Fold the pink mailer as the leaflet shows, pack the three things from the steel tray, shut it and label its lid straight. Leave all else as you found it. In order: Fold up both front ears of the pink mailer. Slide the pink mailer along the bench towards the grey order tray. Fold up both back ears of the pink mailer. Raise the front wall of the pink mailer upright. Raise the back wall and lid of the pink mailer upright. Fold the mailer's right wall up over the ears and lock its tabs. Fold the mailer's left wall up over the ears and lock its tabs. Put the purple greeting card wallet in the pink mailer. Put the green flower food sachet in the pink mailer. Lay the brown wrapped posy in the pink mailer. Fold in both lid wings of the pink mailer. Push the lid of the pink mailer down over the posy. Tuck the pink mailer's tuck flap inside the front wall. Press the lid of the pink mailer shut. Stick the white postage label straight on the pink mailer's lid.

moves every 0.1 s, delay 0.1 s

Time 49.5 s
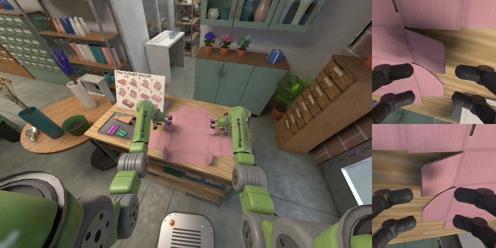C550 R551671387480589542402478500044t519470631i518530631m482530631r482470631e553622284 L458672397528589537404522519045t519530631i518470631m482470631r482530631e445621297

R498525499 L502524500
R496520500 L504520499
R487510500 L513510498501500500500
R479499501 L521499496
R476488501 L524488495
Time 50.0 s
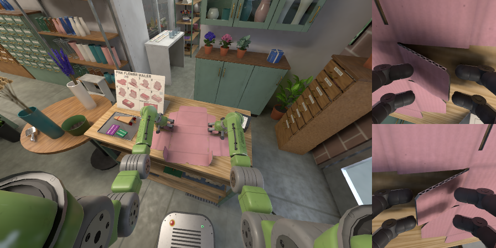C550 R546680387480589542403478501044t519470631i518530631m482530631r482470631e552625284 L463680397528589537405522520045t519530631i518470631m482470631r482530631e446624296

R476482501 L524482495
R475482501 L525482496
R473486502 L528485496r500500499
R471492502 L530492496
R470498502 L530499496
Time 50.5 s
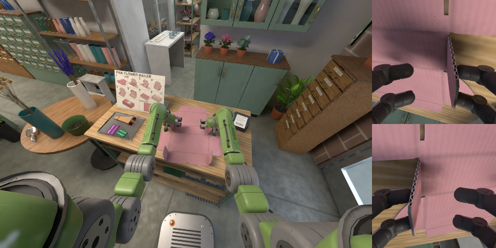C550 R531672389480589542402478501044t519470631i518530631m482530631r482469631e545622285 L478672395528589537405522520045t519531631i518470631m482470631r482531630e453622295

R472506502 L527507496r500499500
R476513502 L524513496
R483515501 L517515497
R492512500 L507511498
R504497498 L493492500t500499500
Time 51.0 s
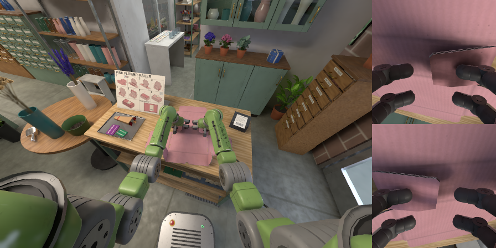C550 R520678390480589542402478501045t519469631i518530631m482530631r482470631e541622287 L489678394528589537405522520045t519531631i518470631m482470631r482530630e457623295

R514481497 L481472501t500499500
R519471497t499500500 L476462500500500500500
R519470496 L476463497498499501500
R518471493 L480472490494499505500
R516473489499500501500 L485483482490498509500
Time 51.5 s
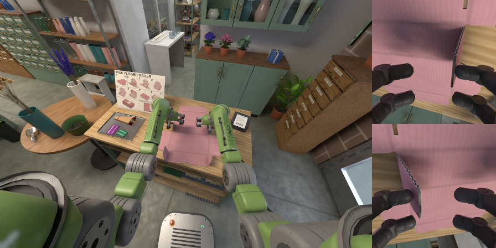C550 R529665389480588542403478501044t518470631i518530631m482530631r482470631e545620285 L478662393525591534404520519044t519530631i518470631m482470631r482530630e454619295

R514478480498499503500t501500500e508501491 L488491476488497512500t500501500
R511482471497498505500 L489494473487497513500
R510485465496498506500 L490497470486498512500
R509486463495498506500 L491502467485498511500
R508486463495497506500e504499492 L492510462484499508500e504497498
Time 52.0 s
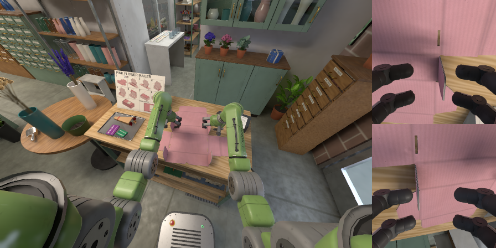C550 R535656374472588537405470500044t519470631i518530631m482530631r482470631e548621276 L471661378504599512401503511045t519531631i518470631m482470631r482530630e456613295

R508487466496497506500 L494517461484499505500
R505493479 L496513474489500502500
R501498492 L499505490495500501500
hold
hold
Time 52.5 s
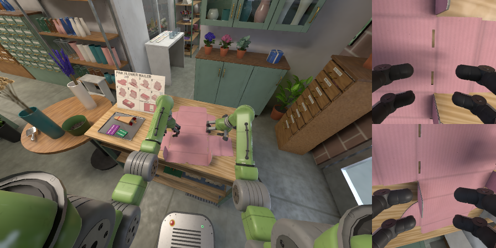C550 R537652365466588533406465498044t519470631i518530631m482530631r482470631e550622271 L469665367500600497401500510045t519531631i518470631m482470631r482530630e456613293

hold
R500499498 L500499498
R500499497
R500499497
hold
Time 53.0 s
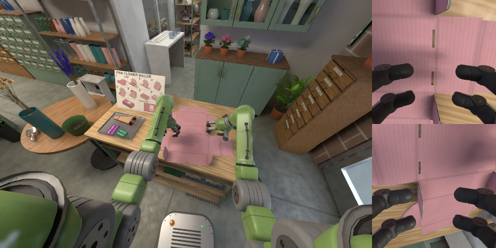C550 R537652364466588533406465498044t519470631i518530631m482530631r482470631e550622271 L469665367500600496401500511045t519531631i518470631m482470631r482530630e456613293

hold
Lt500502502i500497502m500497502r500503502
Lt500506507i500492509m500492509r500509510
Lt500511514i500490514m500490514r500510514
Lt500514513i500485513m500485513r500515513
Lt500515508i500483507m500483507r500517507
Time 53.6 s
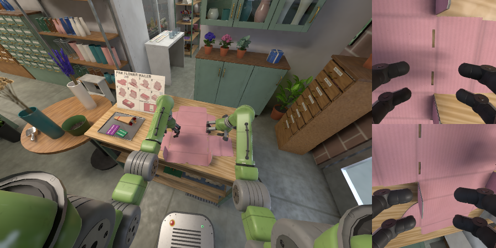C550 R537652364466588533406465498044t519470631i518530631m482530631r482470631e550622271 L469665367500600496401500511064t519540642i518460642m482460642r482541642e456613293

Lt500516503i500482503m500482503r500518503
Lt500519500i500482500m500482500r500518500
Lt500520500i500482500m500482500r500518500
Lt500516500i500486500m500486500r500514500
Li500492500m500492500r500508500
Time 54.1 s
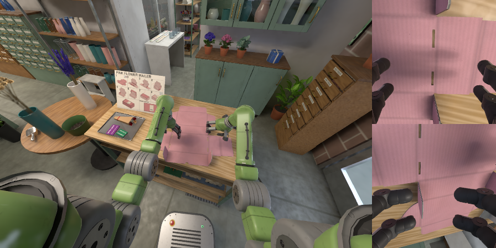C550 R537652364466588533406465498044t519470631i518530631m482530631r482470631e550622271 L469665367500600496401500511122t519569647i518431647m482431647r482569647e456613293

hold
R498500494498500500500 L500501499
R493503479493500501500 L500508499
R488507466489500502500 L499513499
R486508461487500502500 L499515498
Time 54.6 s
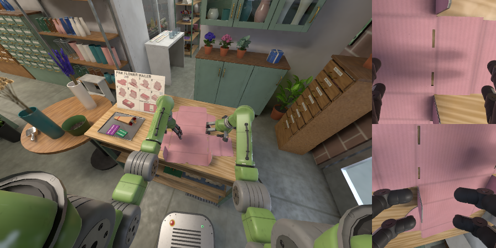C550 R535653358465590527407464501044t519470631i518530631m482530631r482470631e549621267 L469668367500600496401500511126t519574647i518426647m482426647r482574647e456614293

R486508460487500501500 L499515498
R486508460487500501500 L499515499
R486508460486500502500 L499515500
R486509460486500502500 L500515499
R486509460486499502500 L500515499
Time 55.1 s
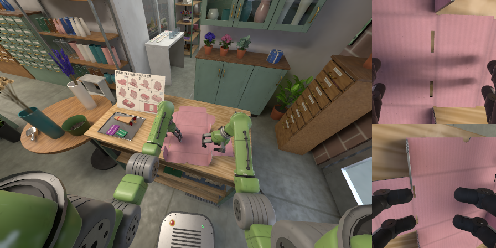C550 R528658337463593505408462510044t519470631i518530631m482530631r482470631e547619257 L469677367500600496401500511126t519574647i518426647m482426647r482574647e456618293

R486509460486499502500e498499487 L500515499e500503500
R486508460486500502500e498502488 L500515499e500506500
R486509460486500501500e498501487 L500515499e500508500
R488508465488500501500e499500489 L500519498500500500500e500508500
R493505482492499501500e499499494 L499520498t500499500e500506500
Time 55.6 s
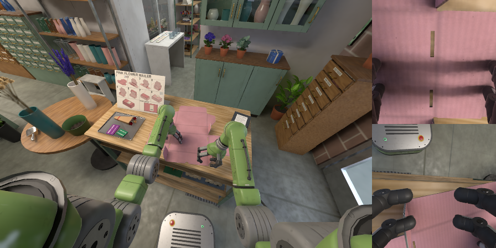C550 R520662316461590483409464519044t519470631i518530631m482530631r482470631e546618251 L469681369500600498401500511126t519575647i518426647m482425646r482575646e456620295

Le500506500
R499502504 Lt499498500r500498500
Li500501500
R499505504 Lt499497500r500498501
R500519506 Lt499497501m500502501
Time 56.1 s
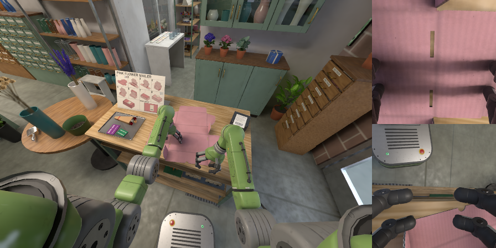C549 R519663313460589479409464520044t519470631i518530631m482530631r482470631e546619251 L469681369500600499401500511126t519575646i518425646m482425646r482575646e456620295

R500529510 Li500502501r500497502
R501527514 L500519499m500503501
R501517517 Lt499497502
R502502520 Lt499496502
R502489522 Li500502501r500496502
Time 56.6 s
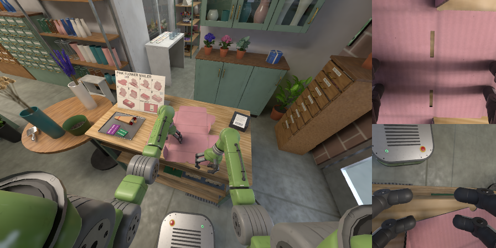C549 R520674319460589478409464520044t519470631i518530631m482530631r482470631e546624258 L469681369500600499401500511126t519575646i518425646m482425646r482575646e456620295

R502483521
R501482521 Lm500504502
R501483523 Li500503502r500495502
R502484525 Lt499495502
R502488527r500501499e501485522
